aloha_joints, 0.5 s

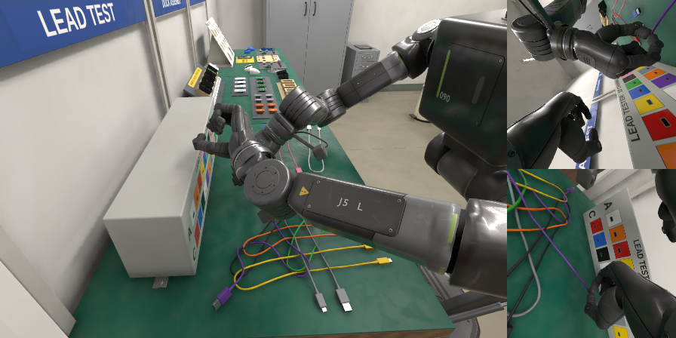R joints 61 4 -57 87 14 -86 14, 577 33 35, 25 -33 -91, 81 59 0, 0, tips 17 39 107, 19 51 108, 7 44 66, -10 42 58, -22 41 53. L joints 85 45 -90 83 28 30 -25, 657 90 208, 89 -45 1, 44 87 -22, 9, tips 18 -30 107, 18 -64 108, 6 -44 74, -10 -41 66, -21 -39 59. Torso joints 222. Base. Camera 567 561 431, -2 -83 -56, -100 3 -2
[1.487, 0.783, -1.579, 1.447, 0.489, 0.525, -0.441, 0.10, 0.018, -0.030, 0.107, 0.018, -0.064, 0.108, 0.006, -0.044, 0.074, -0.010, -0.041, 0.066, -0.021, -0.039, 0.059, 1.066, 0.064, -1.001, 1.524, 0.252, -1.503, 0.247, 0.00, 0.017, 0.039, 0.107, 0.019, 0.051, 0.108, 0.007, 0.044, 0.066, -0.010, 0.042, 0.058, -0.022, 0.041, 0.053, 0.222, 0.000, 0.000, 0.000]

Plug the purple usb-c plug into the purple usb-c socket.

[1.487, 0.784, -1.579, 1.447, 0.489, 0.526, -0.441, 0.10, 0.018, -0.030, 0.106, 0.018, -0.063, 0.107, 0.006, -0.044, 0.074, -0.010, -0.041, 0.065, -0.021, -0.039, 0.059, 1.033, 0.282, -0.967, 1.699, 0.507, -1.317, -0.080, 0.00, 0.019, 0.056, 0.096, 0.022, 0.036, 0.097, 0.007, 0.044, 0.064, -0.010, 0.043, 0.056, -0.022, 0.041, 0.052, 0.222, 0.000, 0.000, 0.000]
